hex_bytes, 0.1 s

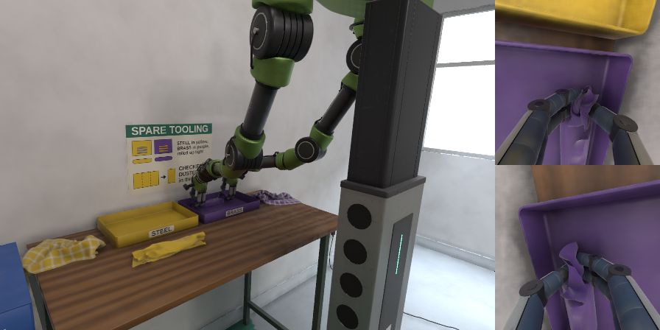R -92 477 1438, -18 96 20, 64 27 -72, 0, tips 0 -7 145, 12 6 147, -12 7 146. L -227 477 1317, -18 96 21, -64 -27 72, 0, tips 0 9 145, 12 -3 147, -12 -5 147. Base. Camera 1344, 1 21 98, 100 -4 0

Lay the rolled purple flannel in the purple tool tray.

7FE802807800800800FFF8008008008008008008008008007FE7FA807800800800FEF800800800800800800800800800800800800
